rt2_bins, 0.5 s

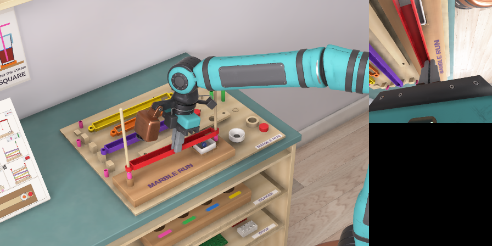R 524 277 102, 2 21 -98, -100 7 0, 2. Camera -530 1051 1209, 63 -48 -62, -63 -77 -4

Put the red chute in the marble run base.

0 128 128 127 127 128 128 254
